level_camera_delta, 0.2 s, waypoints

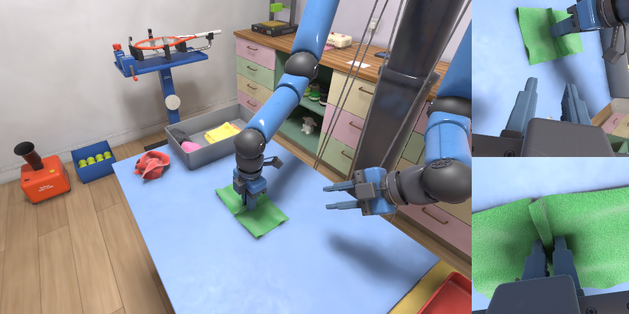R 22 593 525, 0 100 -1, -57 0 82, 11. L 214 460 423, -67 61 42, -6 -60 79, 30. Base. Camera 607, -2 62 79, 100 3 0

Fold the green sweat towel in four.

R501504500501500500493 L499500500501500499500 B500500500
